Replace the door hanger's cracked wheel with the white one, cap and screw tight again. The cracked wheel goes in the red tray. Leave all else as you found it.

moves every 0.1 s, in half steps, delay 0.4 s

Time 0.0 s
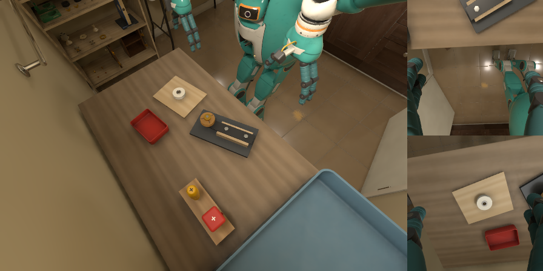C562 R477606406500600499553499415126t500425646i512574647m488574647e458559478 L550600342500600500447500585126t500575645i512426647m488426647e624543351

hold
E490501
E465505
E431510
E403514
E389516
E395515
E420512
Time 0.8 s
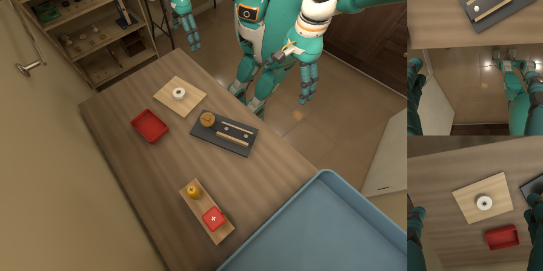C562 R477606406500600499553499415126t500425646i512574647m488574647e458559478 L550600342500600500447500585126t500575645i512426647m488426647e624543351

E453507
hold
hold
hold
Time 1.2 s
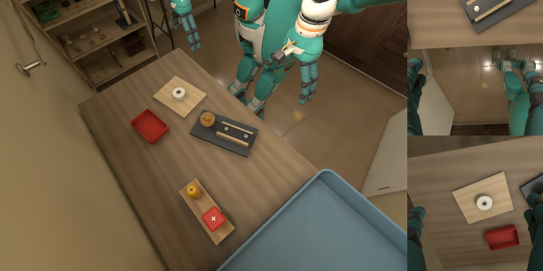C562 R477606406500600499553499415126t500425646i512574647m488574647e458559478 L550600342500600500447500585126t500575645i512426647m488426647e624543351

hold
hold
hold
B501500502
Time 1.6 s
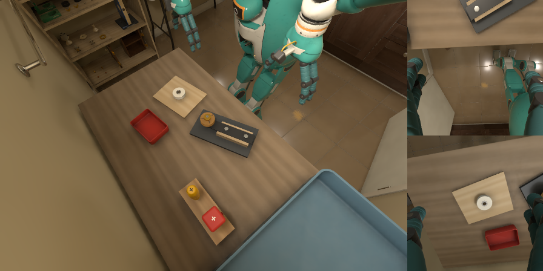C562 R477606406500600499553499415126t500425646i512574647m488574647e458559478 L550600342500600500447500585126t500575645i512426647m488426647e624543351

B505502512
B510505527
B516509543
B521512555
B524513563
B525514567
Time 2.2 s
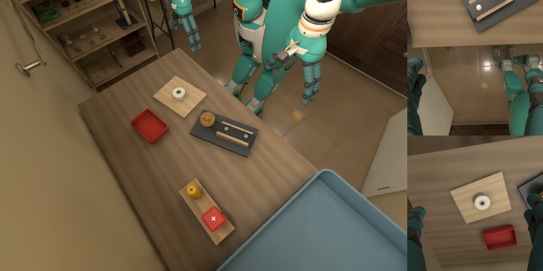C562 R478606403500600499555499416126t500425646i512574647m488574647e458559476 L553600341500600500445500584126t500575645i512426647m488426647e625543351

B525514567
B523513563
B520511555
B516508543
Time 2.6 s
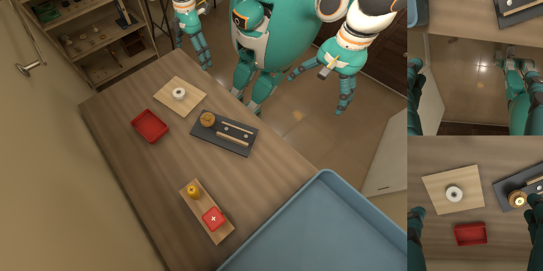C562 R485606378501600499568499427126t500425646i512574647m488574647e453559450 L570600330500600500431500573126t500575645i512426647m488426647e639543353

B511505529
B505502513
hold
hold
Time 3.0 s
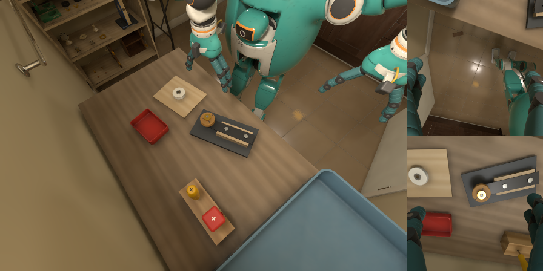C562 R498606354501600500581499441126t500425646i512574647m488574647e453559417 L590600322500600500419500559126t500575645i512426647m488426647e654543358

B500500501
L499502496498500501500
L501502489498498504500
L500500484497498505500
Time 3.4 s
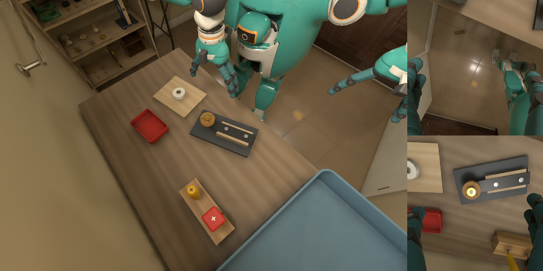C562 R501606350501600500583499444126t500425646i512574647m488574647e454559408 L594600321500600500417500556126t500575645i512426647m488426647e658543360

L499500477494496508500e509512498
L497502471491496511500e511516498
L496504464490496513500
L493506458489496515500
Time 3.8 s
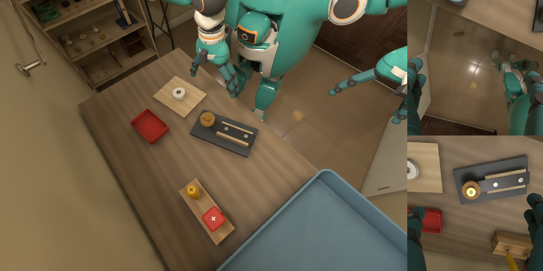C562 R501606350501600500583499444126t500425646i512574647m488574647e454559408 L594600320498600499416499555126t500575645i512426647m488426647e659544360

L487506454487496516500e511534485
L481506450486496517500e507540481
L475506450486496517500
L467506446486498517500e499540472
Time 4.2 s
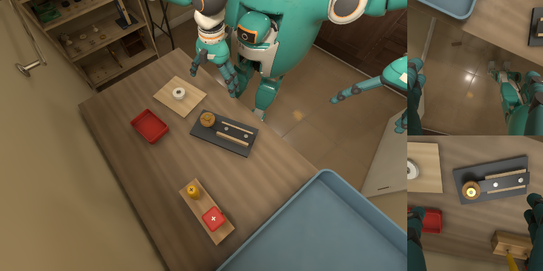C562 R501606350501600500583499444126t500425646i512574647m488574647e454559408 L593601313489599492415495553126t500575645i512426647m488426647e661548359

L460506447486500517500e491532471
L450502448483502517500e487532469
L443502452482504516500e481532466
L437498454482506513500e472520464
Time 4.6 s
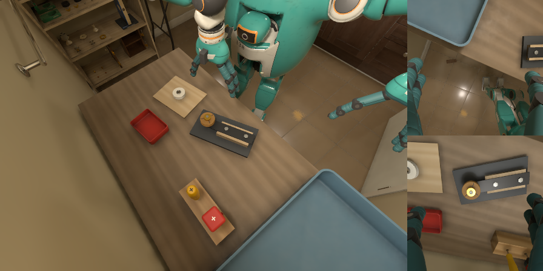C562 R501606350501600499583499444126t500425646i512574647m488574647e454559408 L588602302477596482415489551126t500575645i512426647m488426647e663556355

L431494459482508513500e465514462
L426490463482510510500e463514463
L426482469481510508500e460506466
L425486477481510506500e461500470
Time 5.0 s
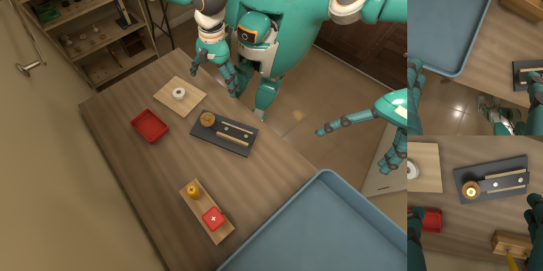C562 R501606350501600499583499444126t500425646i512574647m488574647e454559408 L576602290465589472418485555126t500575645i512426647m488426647e660564347

L428480480480510507500e458494473
L430476483481510506500e462492477
L437478488483510504500e462488480
L444478493484510503500e466484485
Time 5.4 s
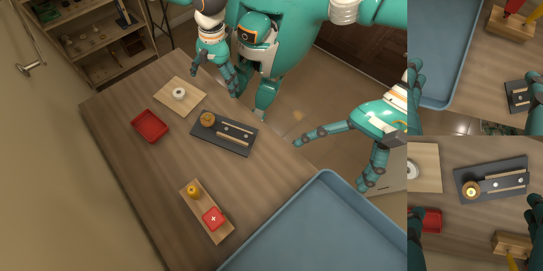C562 R501606350501600500583499444126t500425646i512574647m488574647e454559408 L559600282456582463423487563126t500575645i512426647m488426647e651567338

L454480495486508502500e471488488
L461482497487506500500e475490490
L472484498490504501500e482488494
L482494500494504500500
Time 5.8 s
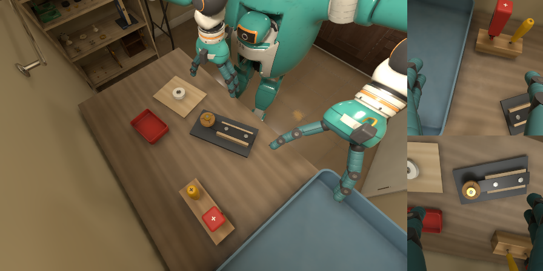C562 R501606350501600499583499444126t500425646i512574647m488574647e454559408 L544594279451575456429494570126t500575645i512426647m488426647e642565333

hold
L498500501
L500500500
hold
